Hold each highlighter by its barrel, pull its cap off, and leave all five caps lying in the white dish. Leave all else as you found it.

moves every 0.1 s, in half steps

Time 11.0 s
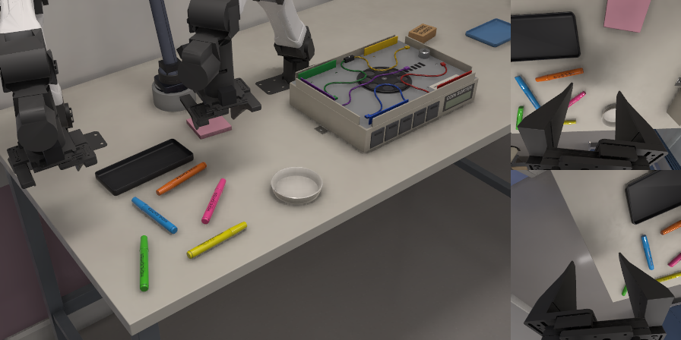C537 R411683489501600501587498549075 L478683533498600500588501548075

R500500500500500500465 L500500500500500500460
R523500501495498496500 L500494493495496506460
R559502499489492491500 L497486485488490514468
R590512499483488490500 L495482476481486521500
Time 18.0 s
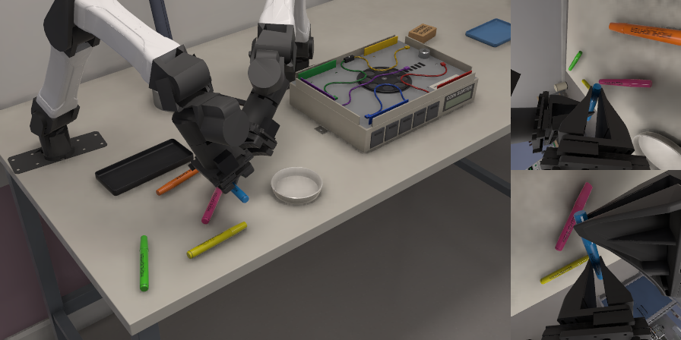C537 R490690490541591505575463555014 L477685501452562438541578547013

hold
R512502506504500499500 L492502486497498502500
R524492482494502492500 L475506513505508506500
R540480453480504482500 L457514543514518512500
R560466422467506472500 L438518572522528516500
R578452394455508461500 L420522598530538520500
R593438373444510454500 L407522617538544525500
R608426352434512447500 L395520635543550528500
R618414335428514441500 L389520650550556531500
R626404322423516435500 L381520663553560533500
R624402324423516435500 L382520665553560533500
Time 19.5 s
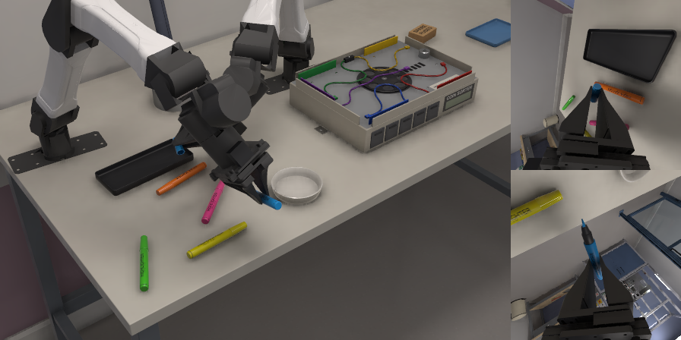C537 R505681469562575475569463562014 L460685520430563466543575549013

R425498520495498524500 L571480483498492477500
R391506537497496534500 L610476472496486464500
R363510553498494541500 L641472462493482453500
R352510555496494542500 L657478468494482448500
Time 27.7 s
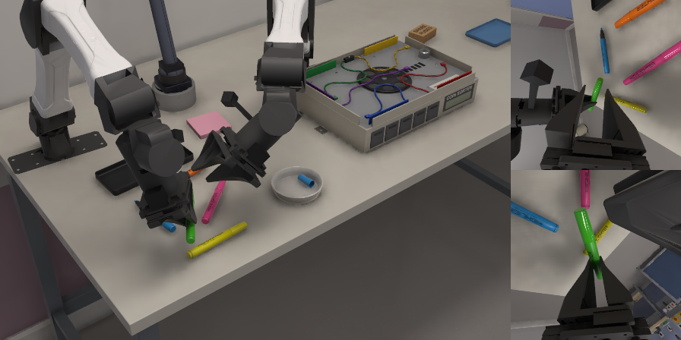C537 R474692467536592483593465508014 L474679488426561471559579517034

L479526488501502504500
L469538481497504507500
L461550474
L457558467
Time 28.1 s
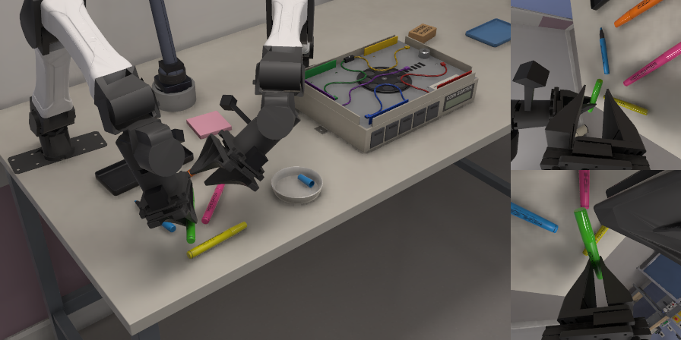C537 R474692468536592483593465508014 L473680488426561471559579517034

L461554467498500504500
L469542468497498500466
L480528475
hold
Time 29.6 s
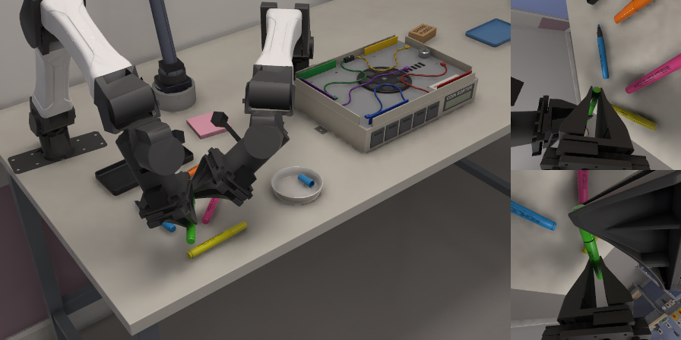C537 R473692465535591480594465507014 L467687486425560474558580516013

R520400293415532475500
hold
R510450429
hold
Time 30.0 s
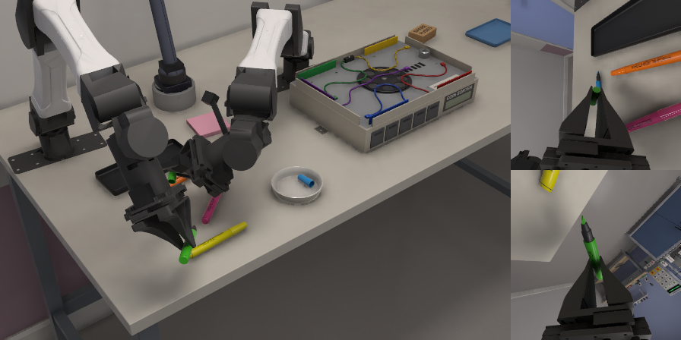C537 R475682441539576448591460509014 L459686502418557498554578531013

R500476480489504498500 L508492514508500501500
R476476495496502508500 L533482508499502491500
R453478510502498520500 L564470506485502479500
R434496525511494532500 L598468506477506465500
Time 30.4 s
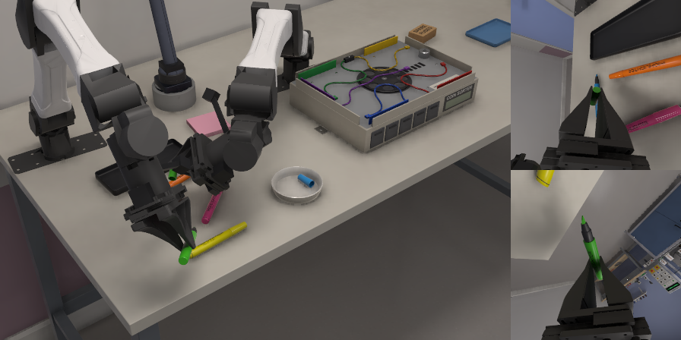C537 R474682441537576447592461509014 L461685504419558500555577532013

R423514534519492540500 L623468502472508454500
R419528539523492545500 L635466508470510448500
R420540543525492548500 L636470517472512444500
R421550545526490550500 L635492536480514442500
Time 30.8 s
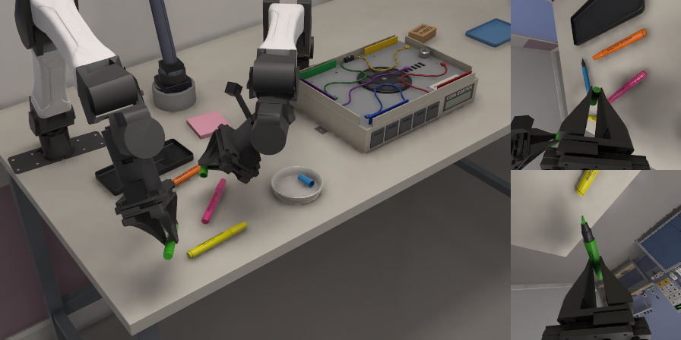C537 R467683445529584454596472509014 L474684502429570494567570523013

R422560549529490550500 L632504542486516443500
R426566551529488550500 L633510534483516443500
R431564548527486547500 L635516518476514443500
R437568533521488539500 L637518509474514444500
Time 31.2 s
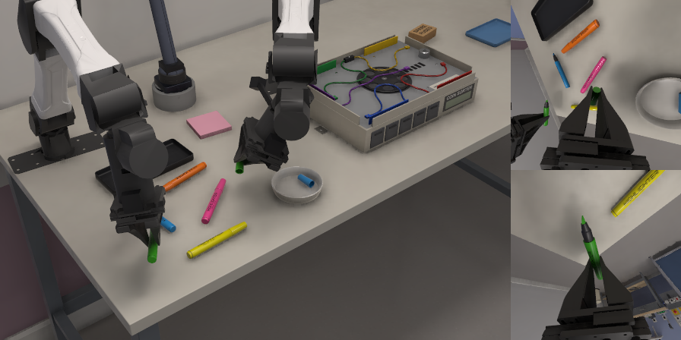C537 R458691453511594467599492511014 L493687506449586493584551516013

R444574518515492531500 L633516502471514447500
R454570508510496525500 L613512492470514455500
R461566508 L588512485471512464500
R471552501 L561510483
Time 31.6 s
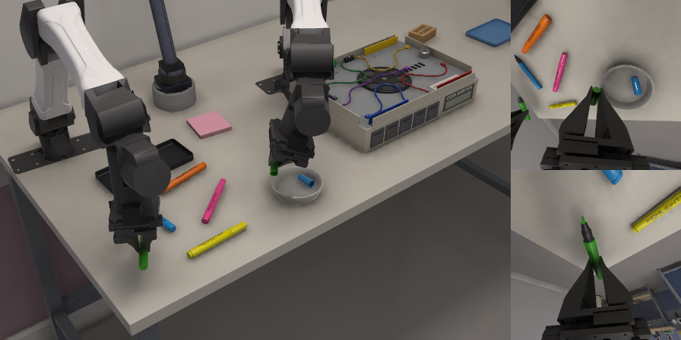C537 R453698455502596472599501514014 L508692509467594490593534510013

L539506479480508482500
L525496480
R486524491
hold
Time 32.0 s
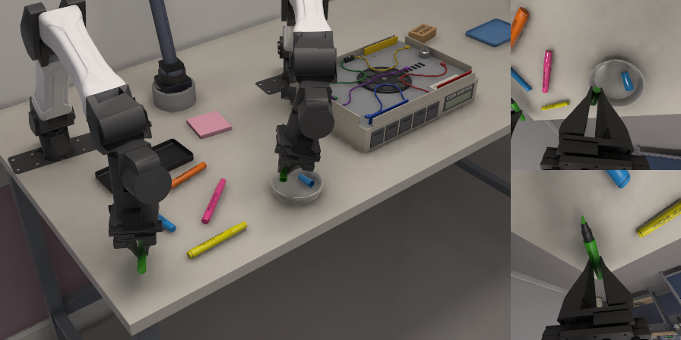C537 R452699456501596473599503514014 L512695508471595488595530507013

hold
R487540492 L515506494491504494500
R490554490502498506500 L518530497494506495500
R492568489504498505500 L519556499498508494500
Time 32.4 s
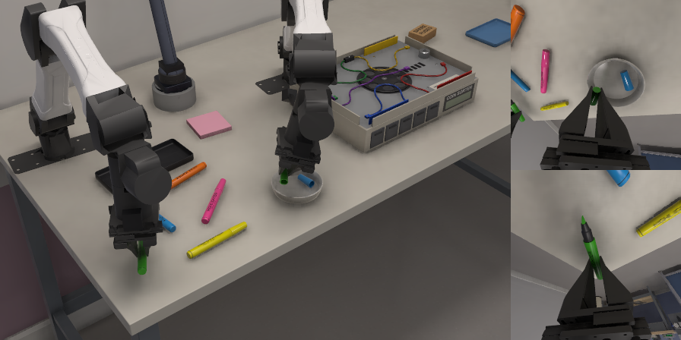C537 R452700455501596472599503514014 L512697508472595488596529506013

R492576489505498504500 L519568499501510494500
R491570491 L517562490
R493558493504498499520 L516560491498506497510
R493544493 L514556495500504497509
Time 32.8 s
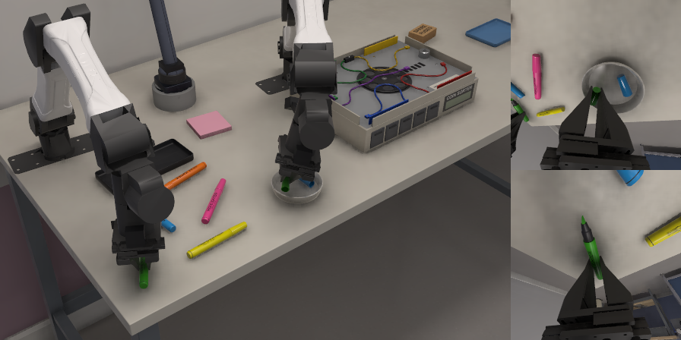C537 R452707454500597474599503514023 L513702508472595488596528503015

R495534494
hold
R502524496 L512528496
R505486494498502494500 L509492496499502498500
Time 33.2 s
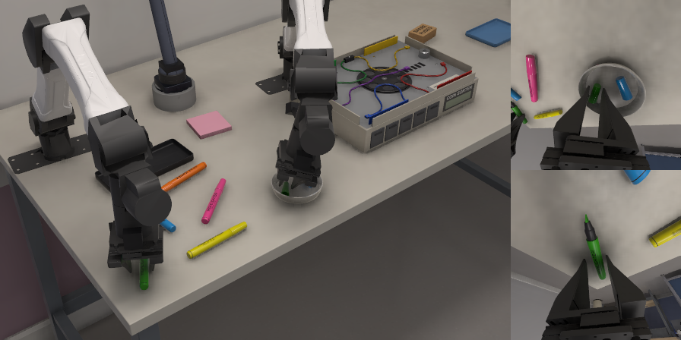C537 R452707454501597475599503515033 L513704508472595488596528502022

R510446497499506491500 L505454496497502502500
R525438517508510494500 L502420496495504506500
R542436544521516495500 L498396501491506511500
R563434573531522495500 L491400519494510522500
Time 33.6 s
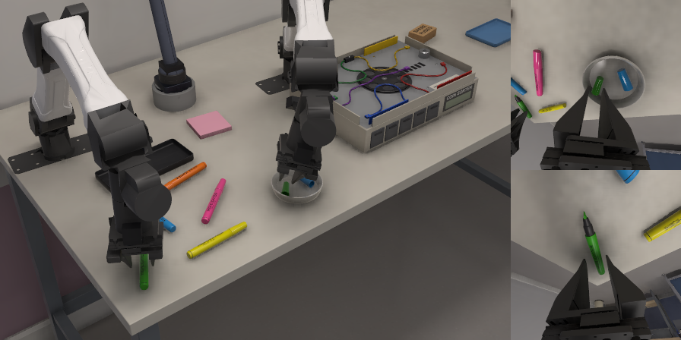C537 R453702454501597475599502512034 L513698506472595485596529501022

R575446606542526497506 L482418543499514533512
R582466636552528500500 L474418553497518540500
R579482650558530502500 L469414552493520545500
R570496652560534504500 L463414551490522547500
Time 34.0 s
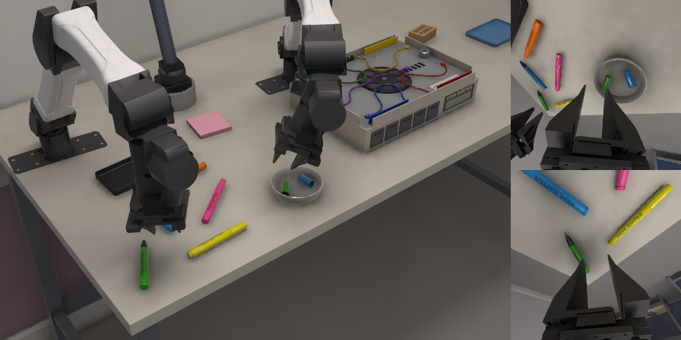C537 R465693466504599488600497504040 L511690510459590487591541496034

R567504647558536502500 L458414548488524548500
R567520637553538501500 L456416545486524549500
R570536624549536499500 L454418546486524549500
R561548604542532499500 L450418546488522545500
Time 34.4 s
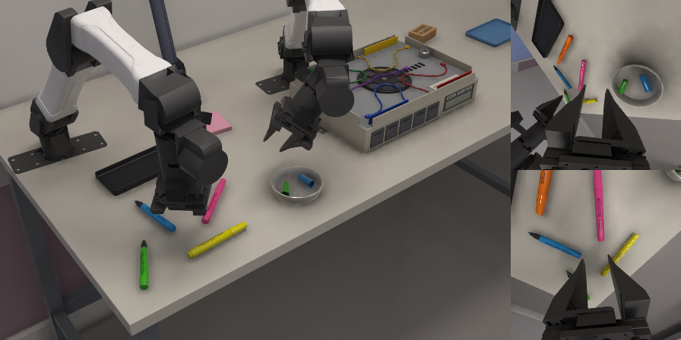C537 R473693482504600506600497492040 L507683514443581488582556487034

R543560587536526501500 L450422546488520538500
R528558559527520503500 L457434539491516529500
R519548533
hold
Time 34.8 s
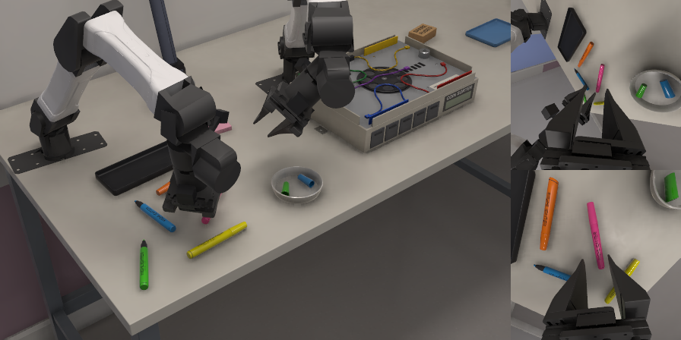C537 R478698494504598521598500482040 L501676518429570490570568479034

hold
L490474517
R508522511507504500500
hold
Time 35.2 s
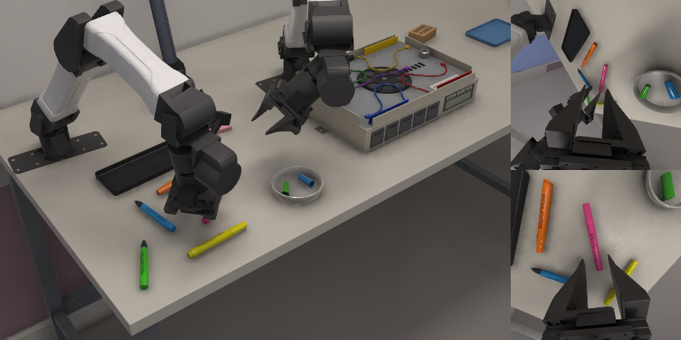C537 R479699494506598521598498480040 L500675519428569490569569478034

hold
R507534517
R509548523
R508562529507500503500
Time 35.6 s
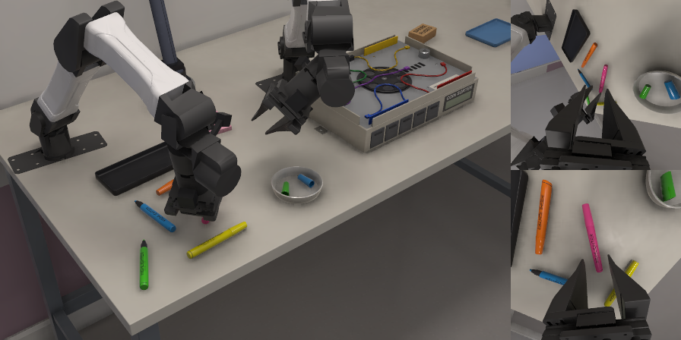C537 R479700494506597521598498480040 L500675519428569490569569478034

R510566527
R512560523
R511554519
R511544515
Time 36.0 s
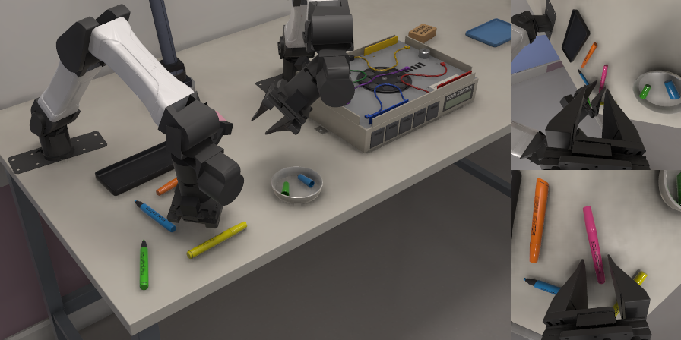C537 R479706497505597522598500481040 L500675519428569490569569478034

hold
R508528511
R507524513506502501460
hold
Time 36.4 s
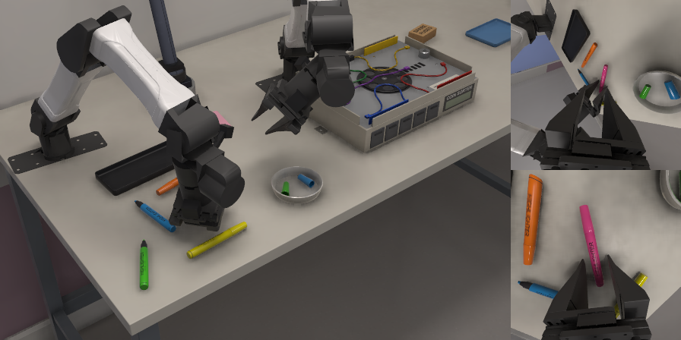C537 R480708496506598521598498480028 L500675519428569490569569478034

R503524515
hold
R503516515 L491482514
R505478511503502498500 L482504506500502503500
R507438507500504493500 L472530498503500500500
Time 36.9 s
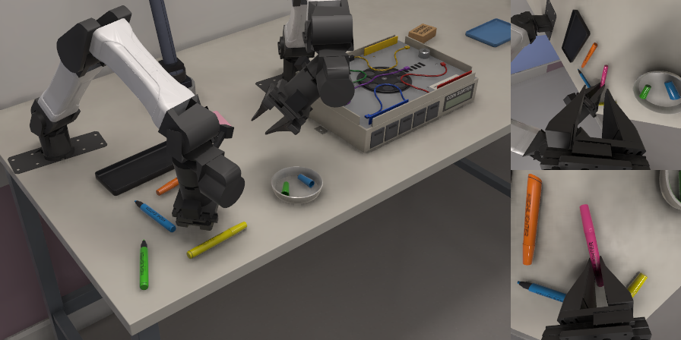C537 R480708496506598521598498480014 L500675519428569490569569478034

R513426508495506484500 L465550493503500498500
R520422510491506477500 L462562485502498496500
R528416512486508468500 L468554484501498494500
R527424517488510467500 L478544484
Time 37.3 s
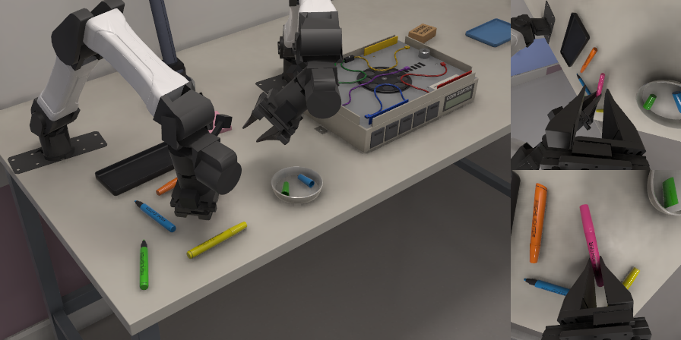C537 R481701497511598518597492479014 L495681520428569493569570479034

R530434520488510467500
R532438521489510468500
R537434520489508468500 L498526494
R540428518489508471500
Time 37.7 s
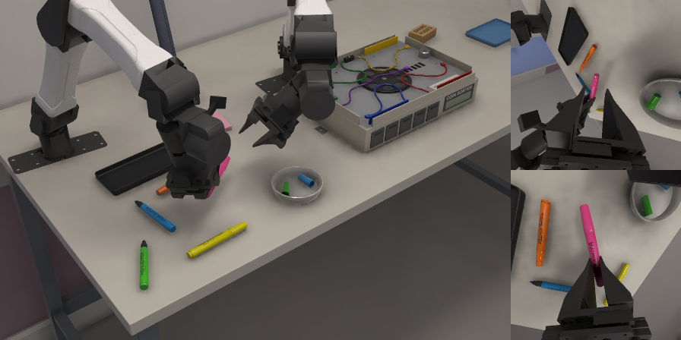C537 R482694499523597512595481476014 L494682518428569491569569478034

R536430516494506477500
R527436517
R519450516
hold
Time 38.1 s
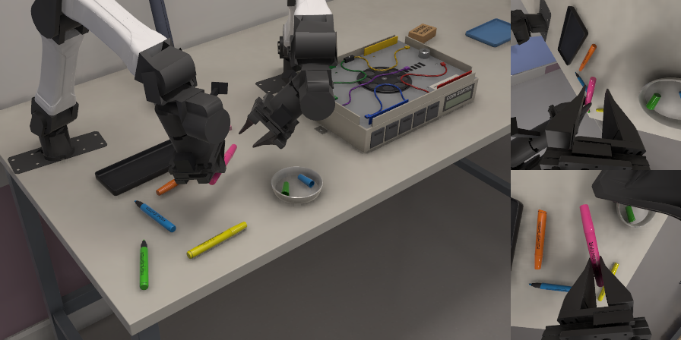C537 R485688500529595509593474475014 L494682518429569491569569478034

hold
hold
L482514499500498500500
L467506499497498502500
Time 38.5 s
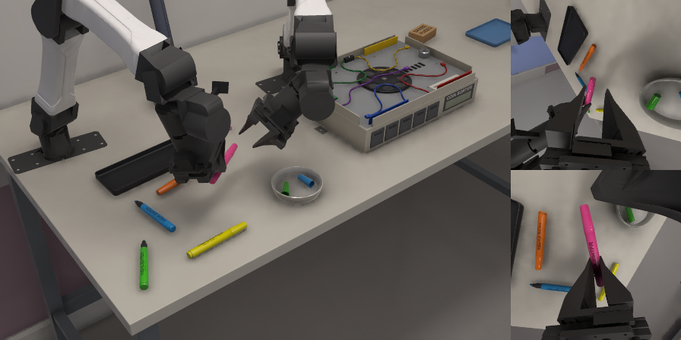C537 R485688500528595509593475475014 L494682518428569491569569479034

L454514498496498505500
L449518495497498507500
L459524491497498507500
L469526488499496506500
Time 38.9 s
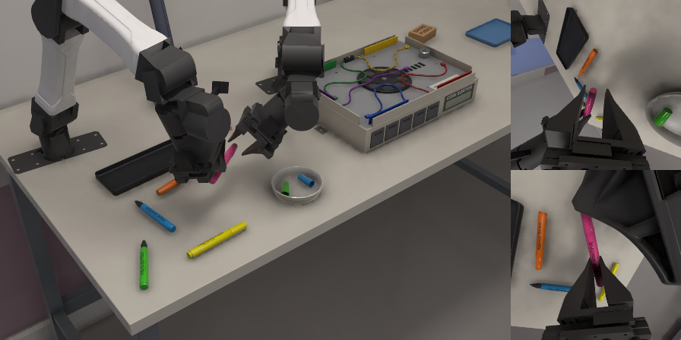C537 R485688500528595509593475475014 L488687518428569493569570479034

L479522488502496506500
hold
hold
L489514498504500505466
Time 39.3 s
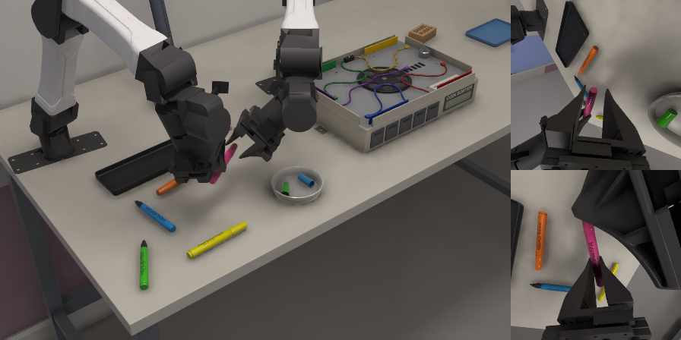C537 R485688500528595509593475475014 L487688517427568491568570480031

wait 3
R511464505499500491500 L496516501504500499500
R506478481489504495500 L504508519512500496500
R500490453479508498500 L512502541521500492500
R498494425470514500500 L516500563533500491500
R496494399460518499500 L517502584546500489500
R493492379453520500500 L518502603556500489500
R493492357444524501500 L518502620567500486500
R491488341440528502500 L519502635574500486500
R489486328434530501500 L520500646580500484500
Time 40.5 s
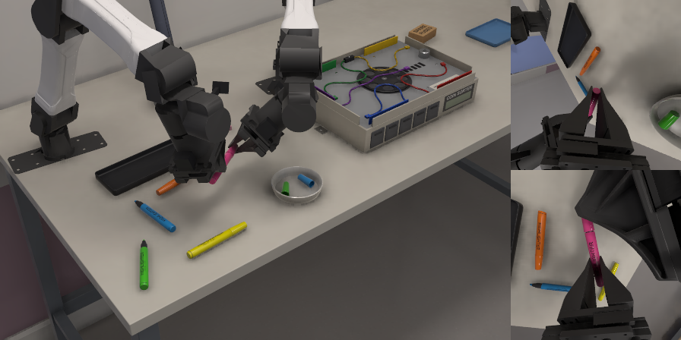C537 R484688499528596507593475474014 L487687519427568493568571481013

R487484326434530501500 L519500645579500487500
L512496629572500490500
L508490573
hold
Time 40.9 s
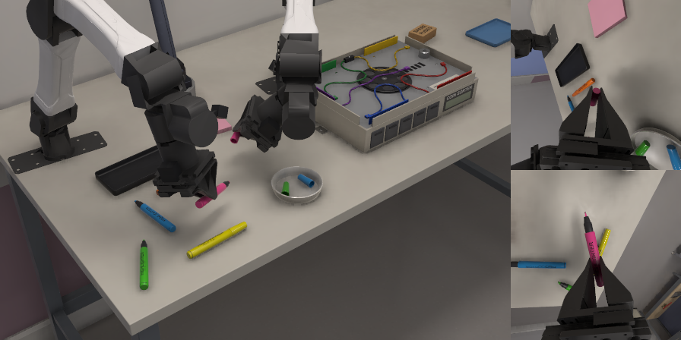C537 R481689481525596484591472469014 L489688533430570513571571501013

R511480475486502498500 L509498519511502495500
R508490497501496502500 L530506490499504488500
R504504519516490508500 L553512461489508481500
R498516541531484515500 L573514437478512474500
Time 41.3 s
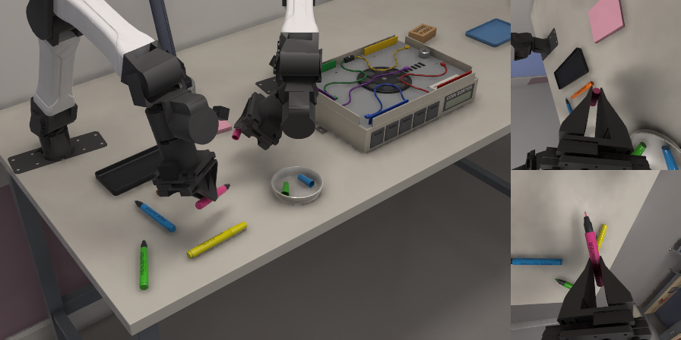C537 R482688479525595481591470469014 L490687534432572515573569503013

R490532561544478523500 L586518425473514466500
R484542573552474527500 L593524435475516462500
R480538579553474526500 L592526443475516459500
R484528576551474522500 L589528438471518457500
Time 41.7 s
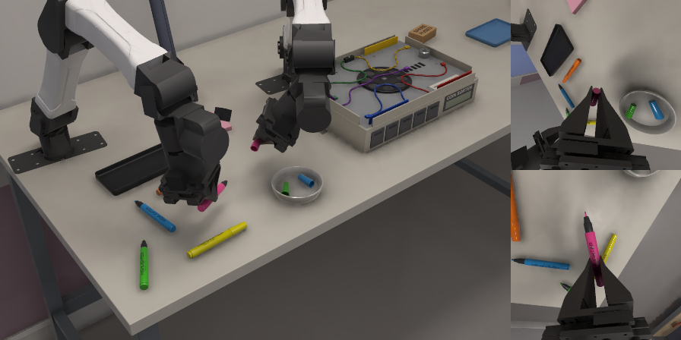C537 R481693484516599498595484472014 L501687522443582504581557489013

R486524572547476520500 L588532427467516457500
R489532567541480515500 L590540420467516457500
R492544560534482513500 L592552419468516459500
R496546550 L582568436475514466500
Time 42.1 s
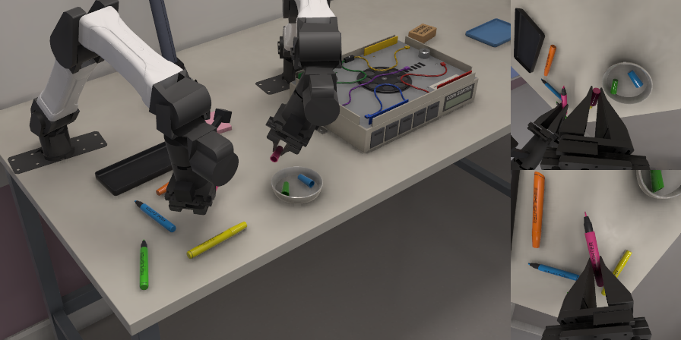C537 R480697491507598516597496478014 L511689513457590494588540476013

R501540536515490504500 L567578456484512472500
R502530526511494502500 L549570472
L533560484495506486500
L523548488
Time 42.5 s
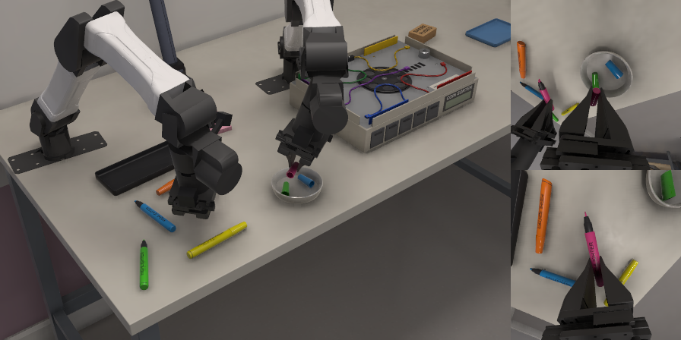C537 R479699494505598520598499480014 L517694508466593489591530471013

hold
L516532491
hold
L513530498500504497500
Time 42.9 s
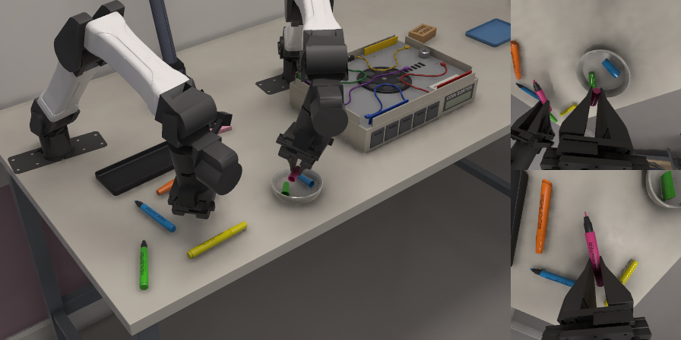C537 R479699494506598520598499480014 L518696507467594487591528469013

R505518511499498498500 L508530501499508498500
R507520507490502497500 L505532506497512502500
R508532511 L502538506495516504500
R511538512490502500500 L501542502494516505500
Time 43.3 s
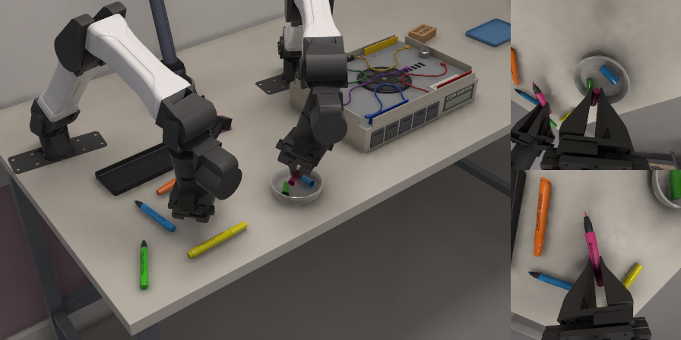C537 R479703495504598521598500480014 L518700509467594490590529467013

R512542506491502501500 L499540496491514504500
R511548502494502502520 L500538490491512504510
R507544500 L500530490492508503509
R503538500498502504500
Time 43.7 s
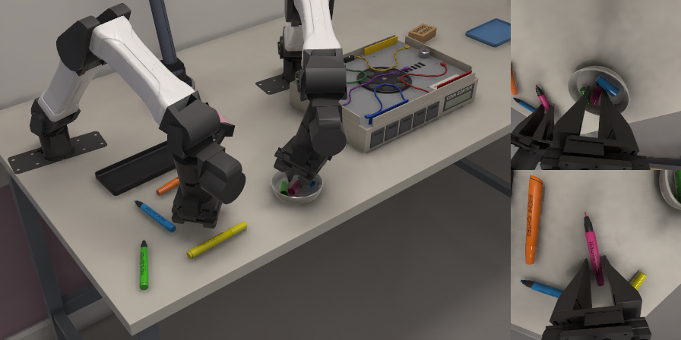C537 R480707496505598519598499480033 L518704510466594492588529463021

hold
R498522501 L502512489
R498480501497502502500 L505488489
R498440501494504502500 L506460488492504503500
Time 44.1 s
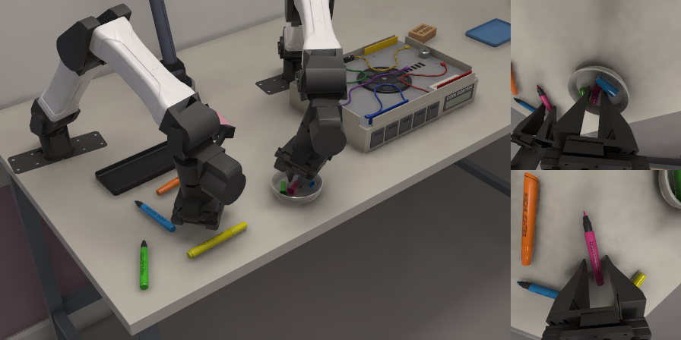C537 R480708496505598519598498480034 L518705510466594492588529463021

R489424513489510508500 L506422491490502507500
R480418524485516513500 L503390498491502511500
R477416536477522516500 L497390530499498523500
R474426549472528520506 L491406566509498533512
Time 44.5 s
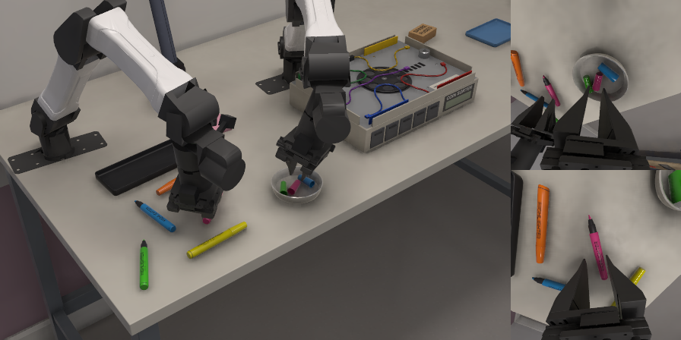C537 R479701498503599515597501476034 L519697508463592489587530462022

R465448557473534524500 L487420594515496544500
R462466560473538527500 L482432605516496550500
R461478555471540528500 L478440605514496554500
R463480551470540527500 L473446599511496556500
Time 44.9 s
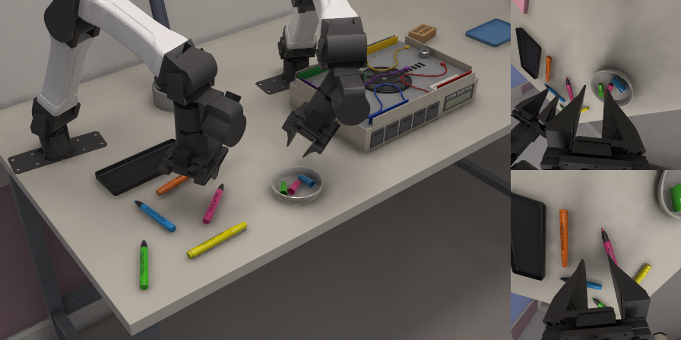C537 R476694507495600504593506464040 L518689520447585494582549469034

R465480550468540524500 L471450593507496557500
R462482550468542524500 L471450590505496558500
R459486549466542525500 L472450587504496556500
R460494547466542522500 L473450586503496555500
